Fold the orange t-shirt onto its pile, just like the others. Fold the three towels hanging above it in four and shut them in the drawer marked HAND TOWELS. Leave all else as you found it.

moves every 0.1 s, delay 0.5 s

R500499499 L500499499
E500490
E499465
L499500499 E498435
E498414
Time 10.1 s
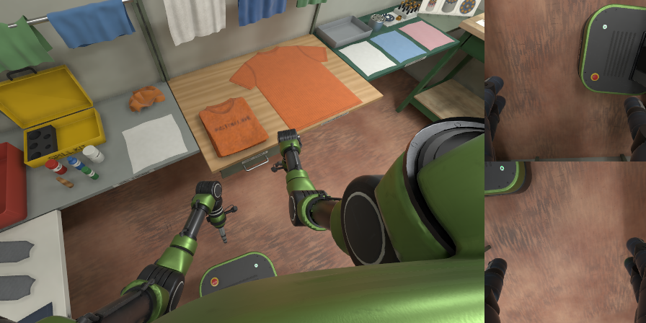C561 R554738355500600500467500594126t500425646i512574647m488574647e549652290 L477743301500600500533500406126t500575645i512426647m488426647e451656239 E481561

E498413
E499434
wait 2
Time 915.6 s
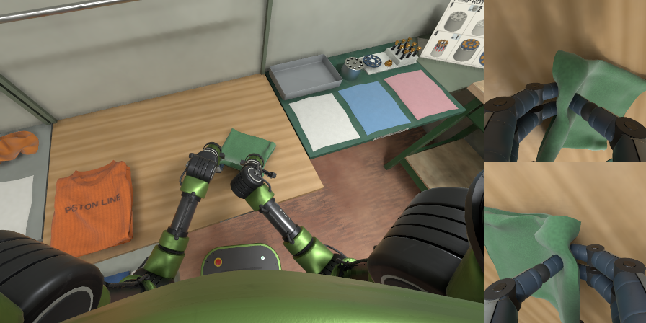C563 R512698332501596526467525409004t500490642i512511645m488511645e563657238 L478698343509596525508474596005t500510643i512488644m488488645e444657231 E495563

R499497502 L502497500
R499494504 L503494502
R500491505 L504491503500499499500m500511496
R502487507501499500500 L504488505
R504485508 L504485507
R505481510500498500500 L505481509499499500500
R505478512 L505478510499498500500
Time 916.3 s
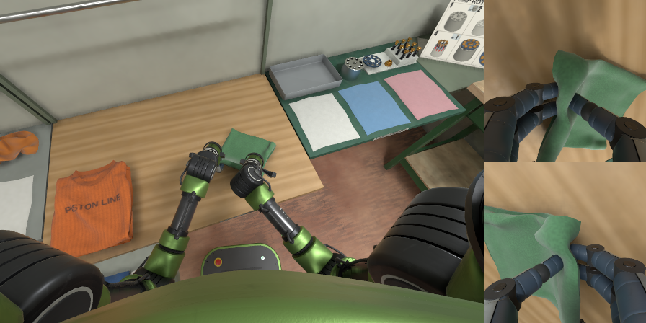C563 R511697333501596526467525409004t500490642i512511645m488511645e563657238 L479697343509596525508474596005t500510643i512488644m488488645e444657231 E495563

R506474514500498501500 L506474511
R506471515500498501500 L506472512500497499500
R507469515500498500500 L506469512500497499500
R506468515501497500500 L505468511500497499500
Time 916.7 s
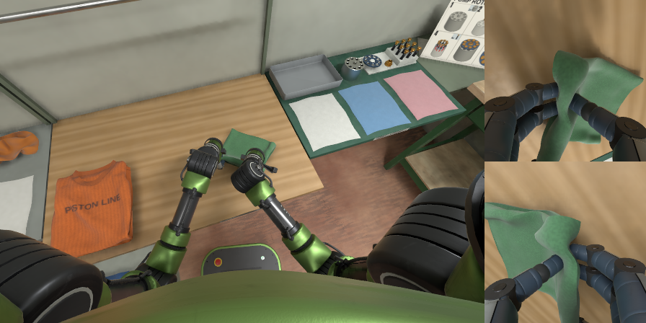C563 R512693336501596527468526409004t500490642i512511645m488511645e561657239 L480693346510596525507474596005t500510643i512488644m488489645e445657233 E495563

R505467515501497500500 L504467510499497499500
R505467514500497500500 L504467509499497500500
R504466513500497500500 L503466508500496500500
R503467511500497500500 L502466506500496500500
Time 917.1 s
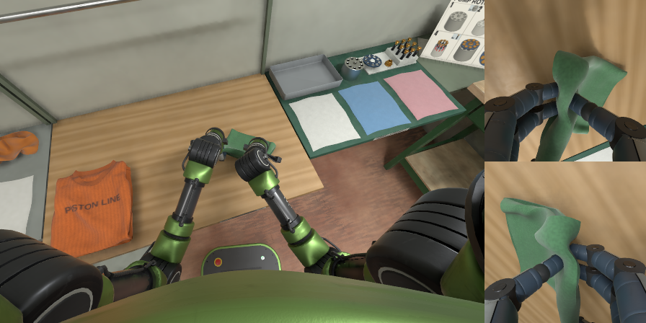C564 R514684341499597526470525408004t500490642i512511645m488511645e558657242 L482684350510596525504475597005t500510643i512488644m488489645e447657240 E495563

R502466510500496500500 L500466504500496499500
R501466508500496500500 L500466502499496499500
R500465508500496501500 L499466501499496500500
R499466507500496500500 L498465500499496500500
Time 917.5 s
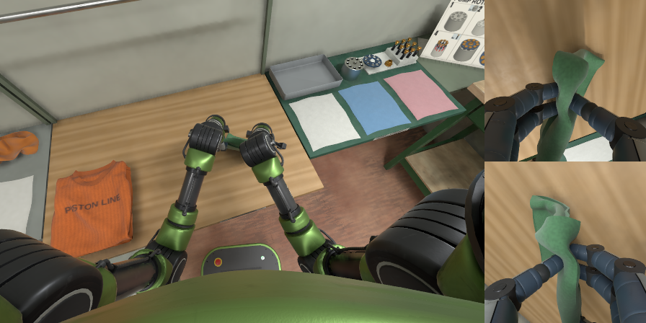C564 R516674346498596526473525407003t500490642i512511645m488510645e555657247 L483674353510597524501476597005t500510643i512488644m488489645e450656247 E495563

R499465507500496500500 L498465499500496500500
R499465507500496500500 L498465499500496500500
R499465507500496500500 L499465498500496500500
R499465506500495500500 L498465498499496500500
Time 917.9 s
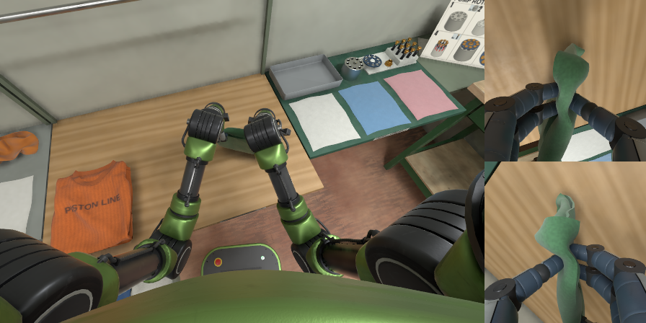C564 R517660350497597526478525406003t500490642i512511645m488510645e551657254 L484660355509597524495476597005t500510643i512488644m488488645e453655254 E495563

R499465506499495500500 L498465497499495500500
R498464506499495500500 L498464497500495500500
R498464506500495500500 L499464497500495500500
R497464505500494500500 L498464496500495500500
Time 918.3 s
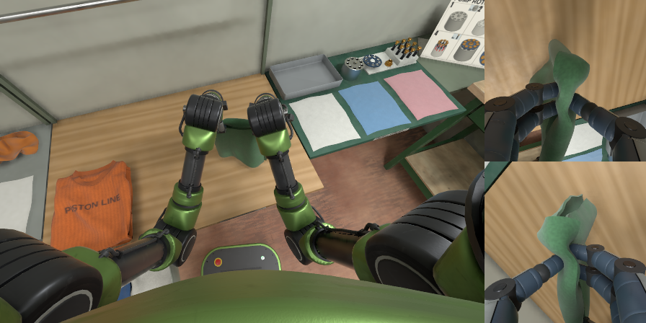C564 R516648353495597526482524405003t500490642i512511645m488510645e547655263 L483648356508597524491476597004t500510643i512488644m488488645e456653261 E495563

R497464504500494500500 L498465496499495500500
R497465503500494500500 L498466495499494500500
R497468502500495500500 L498468495499495500500
R497471502500495500500 L498470495500495500500
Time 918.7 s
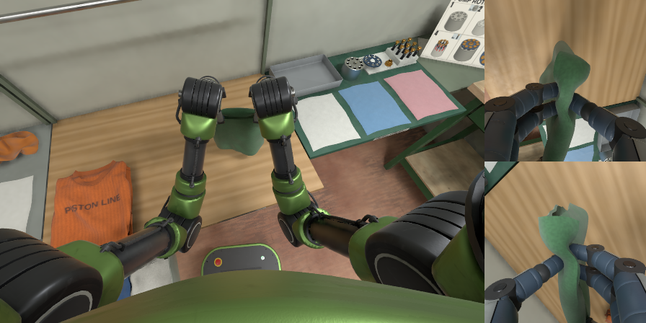C564 R516636356494597524488524404003t500491642i512511645m488510645e542652273 L482636355507597524485477596004t500510643i512488644m488488645e459650269 E495563

R497474501499495500500 L498474495500496500500
R497478500499496500500 L498478495500497500500
R498482500500497500500 L498482496500497501500
R498486499500498500500 L499485497
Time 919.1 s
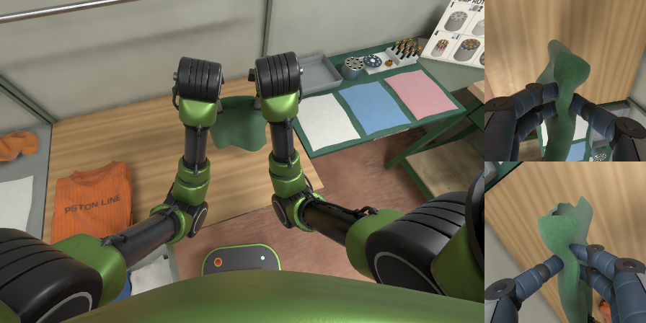C564 R515623358492597524495524403003t500491642i512511645m488510645e538647284 L482624354505597524479478595004t500510643i512488644m488488645e463645278 E495563

R499489499500498500500 L499490497500498500500
R499493499 L499493497
hold
hold
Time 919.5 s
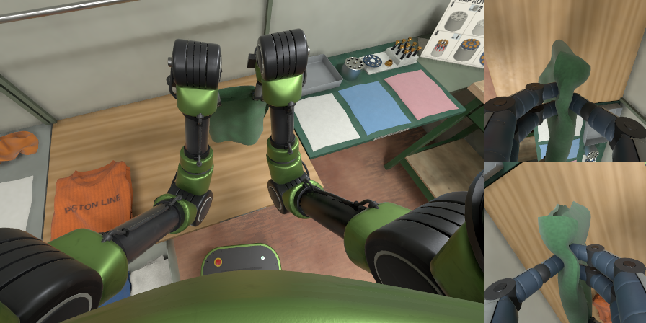C564 R514615358491597523500523403003t500491642i512511645m488510645e535642292 L481615352504597524475478594004t500510643i512488644m488488645e467641284 E495563

L500499499
hold
hold
hold
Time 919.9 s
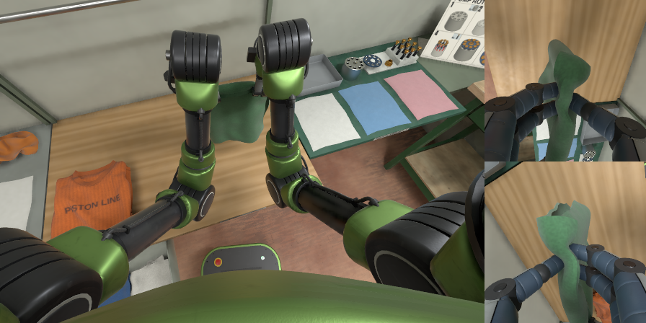C564 R513611358490597522502523403003t500491642i512511645m488510645e533639295 L480611352504597524473478594004t500510643i512488644m488488645e468639287 E495563

hold
hold
hold
hold
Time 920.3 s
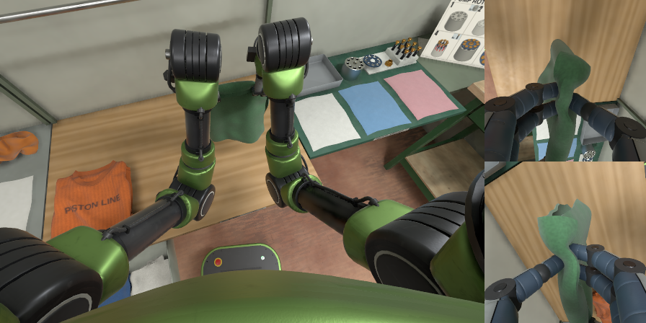C564 R513611358490597522502523403003t500491642i512511645m488510645e533639296 L480611352504597524473478594004t500510643i512488644m488488645e469638287 E495563

hold
hold
hold
hold
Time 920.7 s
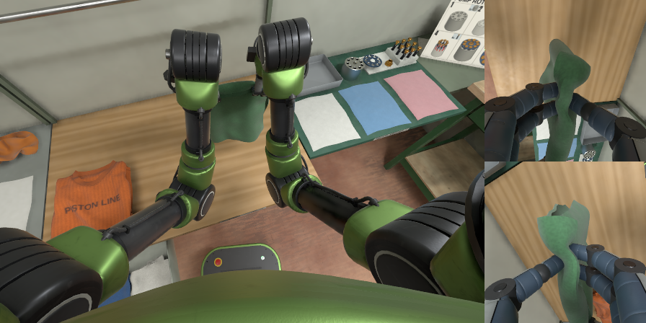C564 R513611358490597522502523403003t500491642i512511645m488510645e533639296 L480611352504597524473478594004t500510643i512488644m488488645e469638287 E495563

hold
hold
hold
hold
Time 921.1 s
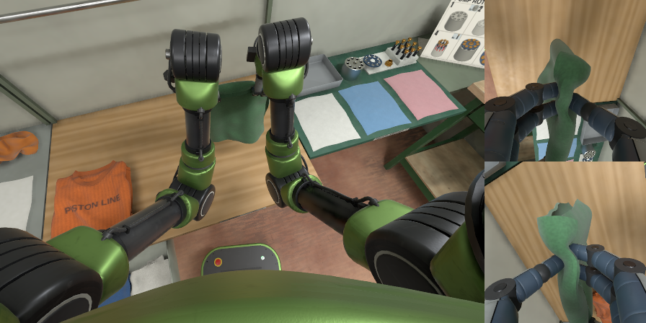C564 R513611358490597522502523403003t500491642i512511645m488510645e533639296 L480611352504597524473478594004t500510643i512488644m488488645e469638287 E495563

hold
hold
hold
hold
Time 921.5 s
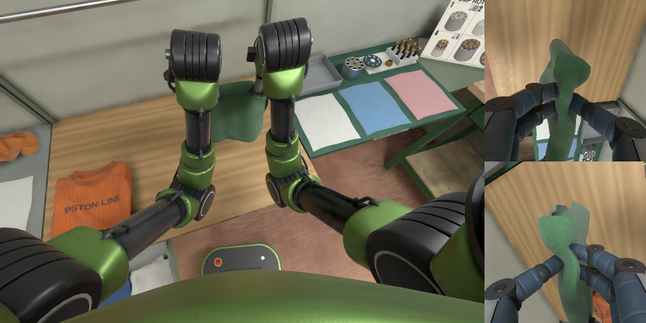C564 R513611358490597522502523403003t500491642i512511645m488510645e533639296 L480611352504597524473478594004t500510643i512488644m488488645e469638287 E495563

hold
hold
hold
hold
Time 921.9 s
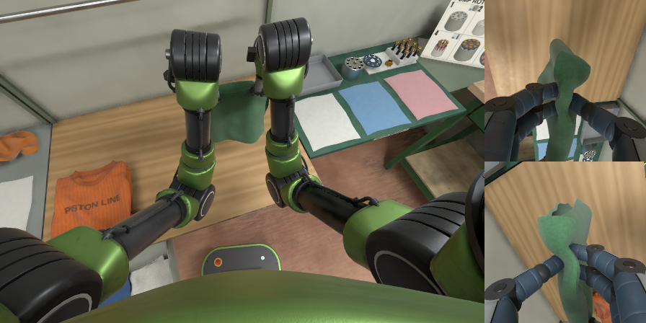C564 R513611358490597522502523403003t500491642i512511645m488510645e533639296 L480611352504597524473478594004t500510643i512488644m488488645e469638287 E495563

hold
hold
hold
hold
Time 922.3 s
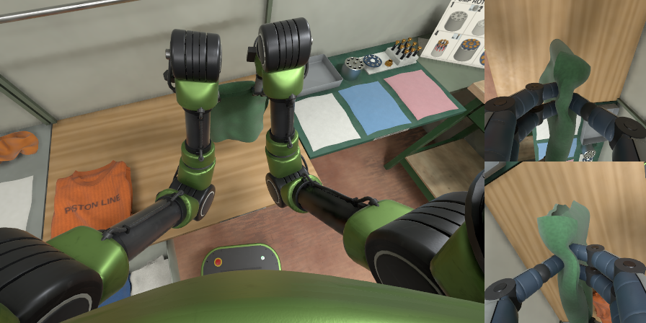C564 R513611358490597522502523403003t500491642i512511645m488510645e533639296 L480611352504597524473478594004t500510643i512488644m488488645e469638287 E495563

hold
B500499504
B499499510
B499498517
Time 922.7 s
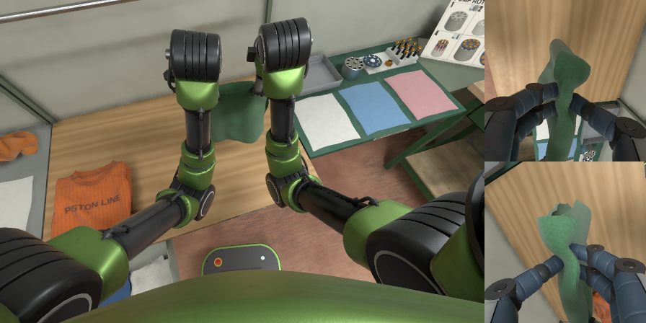C564 R513611358490597522502523403003t500491642i512511645m488510645e533639296 L480611352504597524473478594004t500510643i512488644m488488645e469638287 E495563

B499497523
Rt500513495i500489496 B499496529
B498495536
B497495542
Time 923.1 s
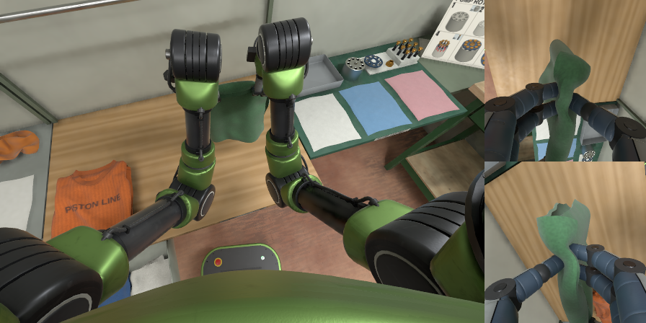C564 R513611358490597522502523403003t500491642i512511645m488510645e534639296 L480611352504597524473478594004t500510643i512488644m488488645e469638287 E495563

Rt500513494m500489496 B497494548
Li500511496 B497493553
Ri500488495 B497492558
B497492563
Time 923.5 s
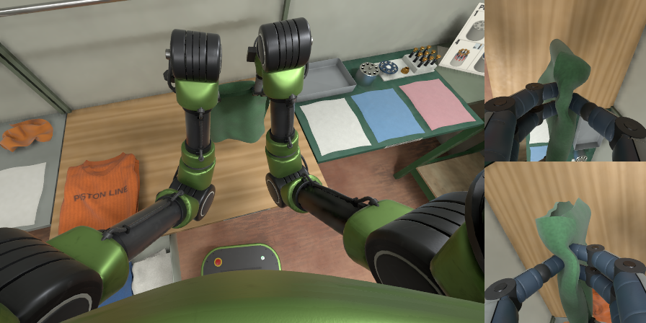C564 R513611358490597522502523403002t500491643i512512645m488510645e534639295 L481611352504597524473478594004t500510643i512488644m488488645e469638287 E495563

Rm500489495 B497491567
B497491571
Lm500512495 B496490575
B496490578
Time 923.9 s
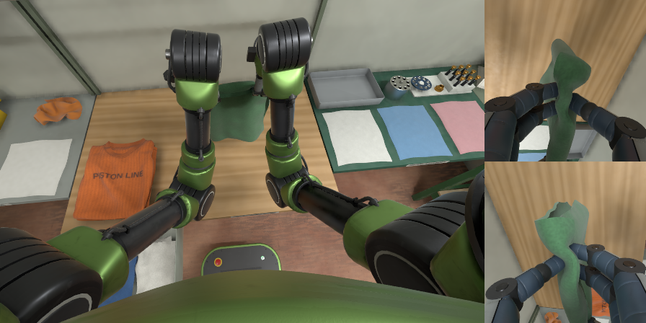C564 R513611358490597522502523403002t500492643i512512645m488510645e533639296 L481611352504597524473478594004t500510643i512488644m488488645e469638287 E495563

B496490580
B496489582
B496489584
B496489585
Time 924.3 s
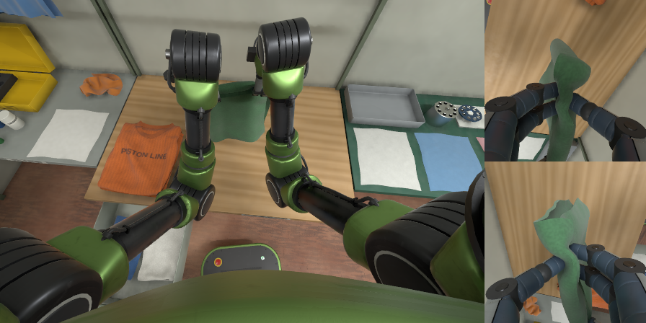C564 R513611358490597522502523403002t500492643i512512645m488509645e535639295 L480611352504597524473478594004t500510643i512489645m488488645e470638288 E495563

B496489585
Ri500488496 B496489585
B496489585
Rm500489495 B496489584
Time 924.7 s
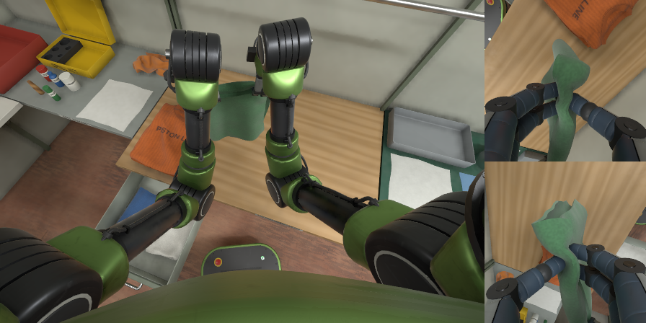C564 R513611358490597522502523403001t500492643i512512645m488509645e535639295 L481611352504597524473478594004t500510643i512489645m488489645e470638288 E495563

Rt500513494 B496489582
Ri500488495 B496490579
Rm500488495 B496490577
B496490574
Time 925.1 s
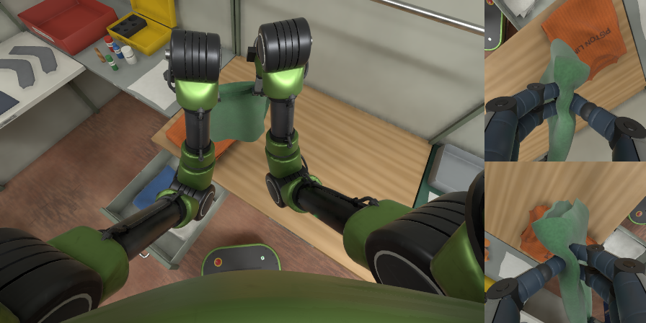C564 R513611358490597522502522403001t500492643i512511645m488509645e535639295 L480611352504597524473478594003t500510643i512489645m488489645e470638288 E495563

B496491570
B497492566
Ri500487495 B497492562
B497492557
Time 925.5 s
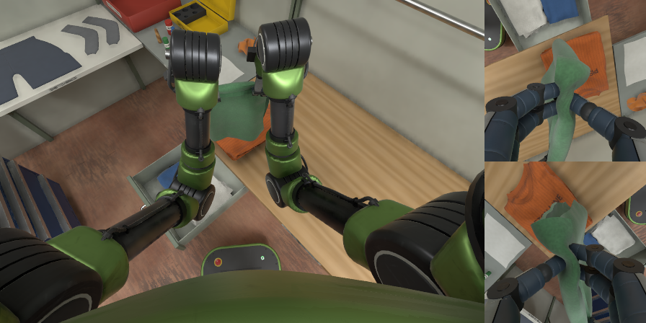C564 R513611358490597522502523403000t500493643i512511645m488509645e535639295 L480611352504597524473478594003t500510643i512490645m488489645e470638288 E495563

B497493552
B498494546
B498495540
B498496534
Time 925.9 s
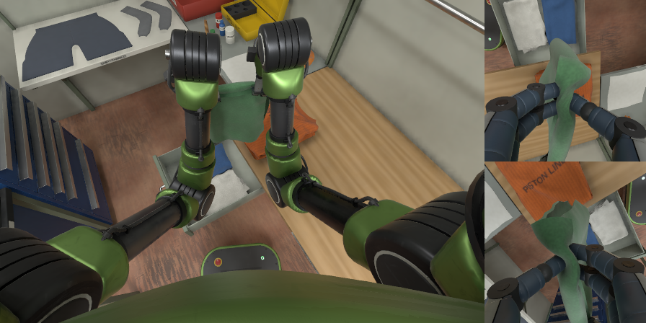C564 R513611358490597522502523403000t500493643i512511645m488509646e535639295 L480611352504597524473478594003t500509643i512490645m488489645e470638288 E495563

B498497528
B499497522
B499498515
B499499508
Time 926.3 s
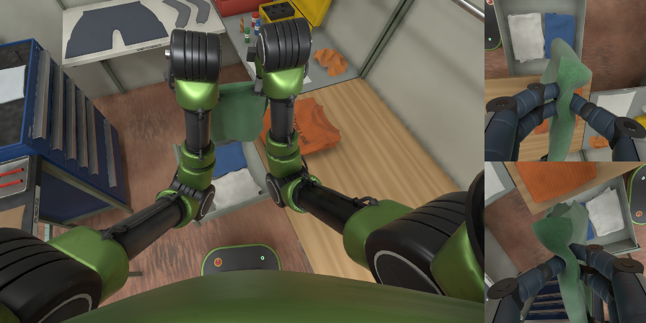C564 R513611358490597522502523403000t500493643i512511645m488509646e534639295 L480611352504597524473478594003t500509643i512490645m488489645e469638288 E495563

hold
hold
hold
hold
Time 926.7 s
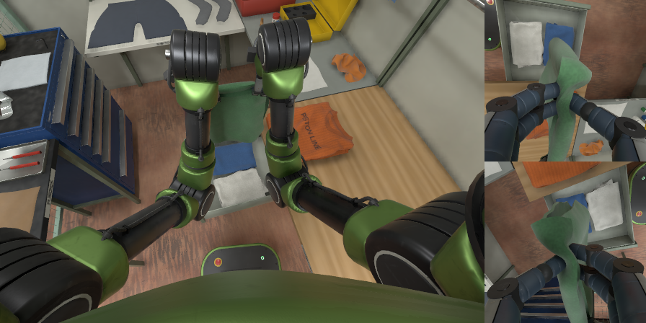C564 R513611358490597522502523403000t500493643i512511645m488509646e534639296 L481611352504597524473478594003t500509643i512490644m488489645e469638287 E495563

hold
hold
E501500
E510503
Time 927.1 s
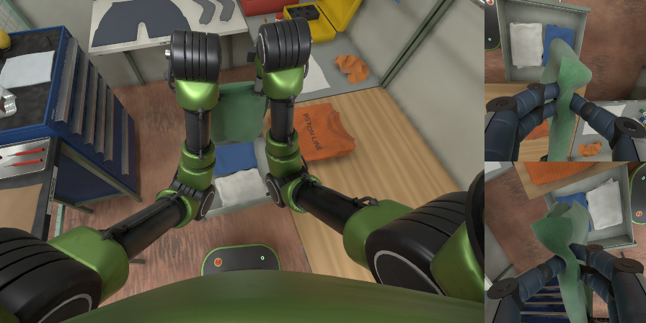C564 R513611358490597522502523403000t500493643i512511645m488509646e533639296 L480611352504597524473478594003t500509642i512490644m488489645e468638287 E495563

E526509
E535513
E529511
hold
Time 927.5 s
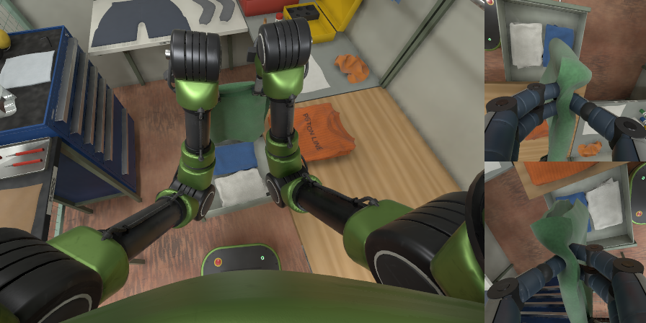C564 R513611358490597522502523403000t500493643i512511645m488509646e533639296 L481611352504597524473478594003t500509642i512490644m488489645e469638287 E495563

hold
hold
hold
hold
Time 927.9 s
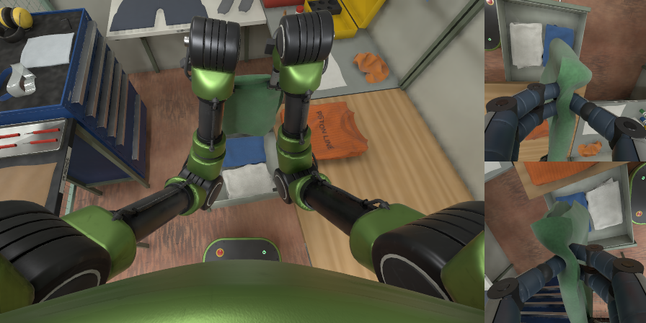C566 R526610357493597523492523403000t500493643i512511645m488509646e540639293 L493611354506597524482478596003t500509643i512490644m488489645e475638291 E501565

hold
hold
hold
hold
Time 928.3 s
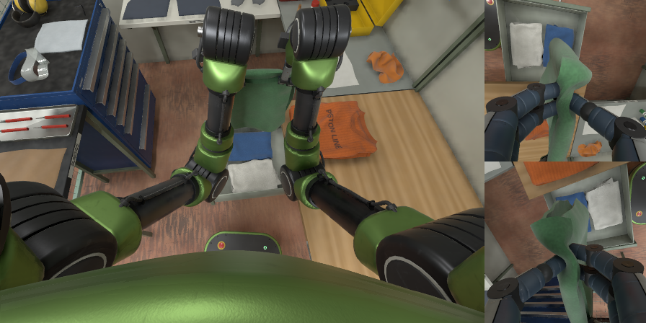C566 R531610356493597523488523403000t500493643i512511645m488509646e542638291 L498610354507597523486478596003t500509643i512490644m488489645e477637292 E503566

hold
R500503499e500504500 L500503499e500504501
R500511499e500511500 L500511499e500511501
R500520499e501520500 L500520499e499520500
R500527499e501526498 L499527499e498526498
R500530499e501529496 L499530499e497529497
R499529498e501528497 L499529498e498528498
R499526498e500526499 L500526498e499526499
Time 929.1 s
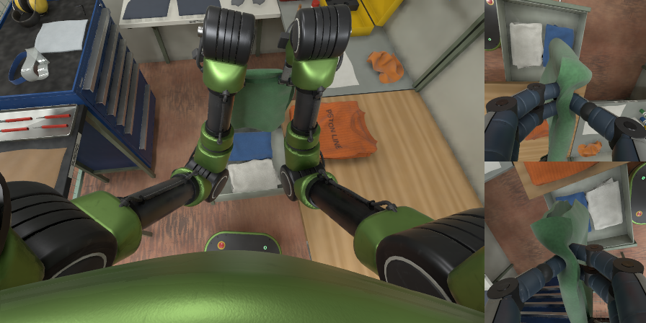C566 R531610356493597524488523403000t500493643i512511645m488509646e542638291 L498610354507597523486478596003t500509643i512490644m488489645e477637292 E503566

R499524498e500525500 L500524498e500525501
R500521499e500523503 L500521499e501523503
R500515499e499519506 L500515499e503519506
hold
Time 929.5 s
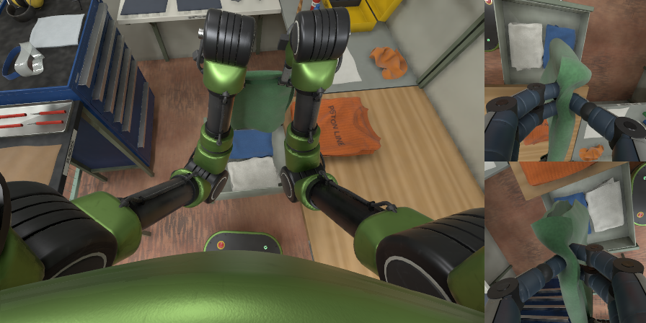C566 R531612356493597523488522403000t500493643i512511645m488509646e543639290 L498612354507597523486478597003t500509643i512490644m488489645e476638291 E503566

hold
hold
hold
hold
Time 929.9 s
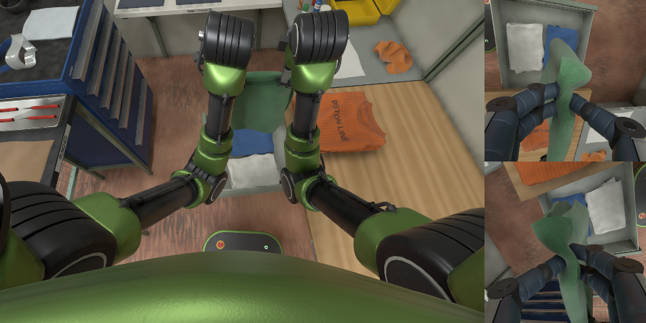C566 R531612356493597523488523403000t500493643i512511645m488509646e543639290 L498612354507597523486478597003t500509643i512490644m488489645e476638291 E503566

R500500499
hold
hold
hold
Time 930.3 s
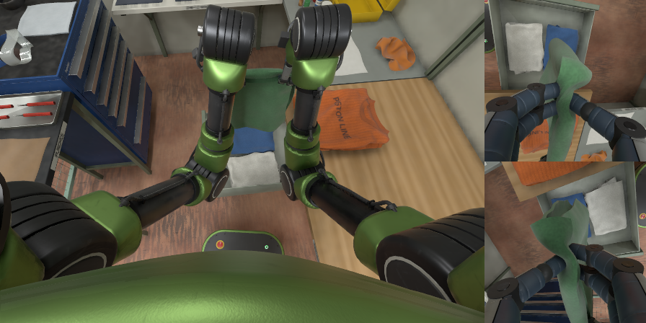C566 R531610356493597523488523403000t500493643i512511645m488509646e542638291 L498610354507597523486478596003t500509643i512490644m488489645e477637292 E503566

hold
hold
hold
hold
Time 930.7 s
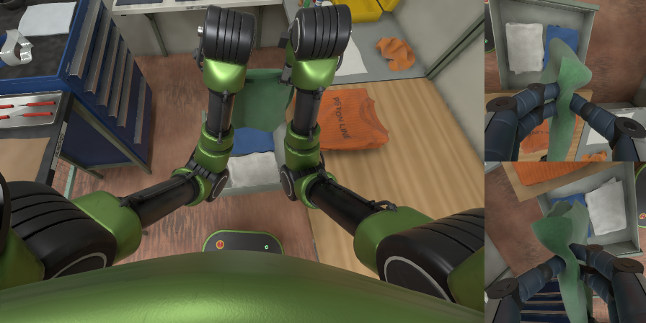C566 R531610356493597523488523403000t500493643i512511645m488509646e542638292 L498610354507597523486478597003t500509643i512490644m488489645e477637292 E503566

R500501499 L499501499
R500503499 L499503499
R499506499499500500500 L499506499499500500500
R499509499 L499509498
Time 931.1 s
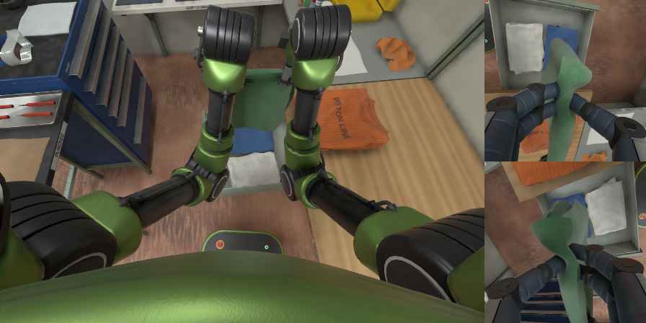C566 R531610356493597523488523403000t500493643i512511645m488509646e542638292 L498610354507597523486478597003t500509643i512490644m488489645e477637292 E503566

R499513499498500500500 L499513498498500500500
R499517499498499500500 L499517498498499499500
R499521499497499500500 L499521498497499499500
R499524499497499501500 L498525498497499499500
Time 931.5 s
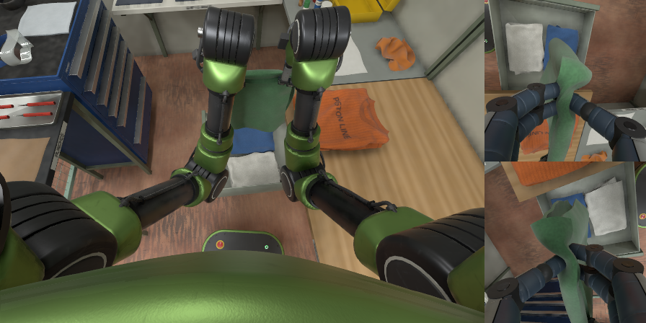C566 R531611356493597523488523403000t500493643i512511645m488509646e542638291 L498611354507597523486478597003t500509643i512490644m488489645e477638292 E503566

R498528499496500501500 L498528499496500500500
R498530499496500501500 L498530499496500500500
R498531499 L498531498496499500500
R499531499497499500500 L498531498497499499500
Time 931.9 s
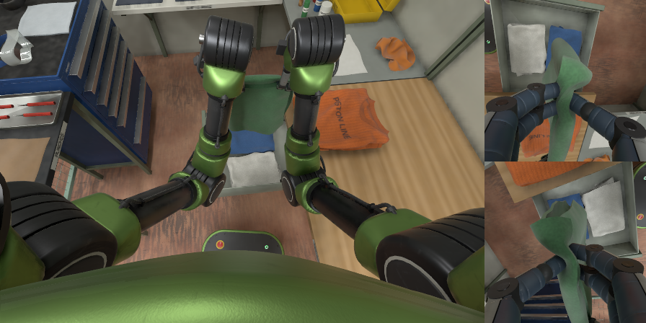C566 R531616356493598521489520403000t500493643i512511645m488509646e543640288 L498616354507598521486480597003t500509642i512490645m488489645e475640289 E503566

R499531499497499500500 L498532498497499499500
R499531499497500500500 L499531499497500499500
R499531499497500501500 L499531499
R499531499 L499531499498500500500
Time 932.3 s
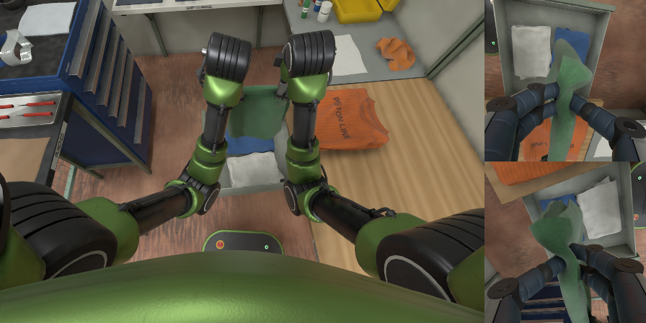C566 R530626356492598516489515402000t500493643i512511646m488509646e545644283 L497626354507598516486485598003t500509642i512490645m488489645e471643285 E503566

R499530499498499500500 L499530499498499500500
R499529499498499500500 L499529499498499500500
R499529499 L499529498
R499529500 L499528499499500499500
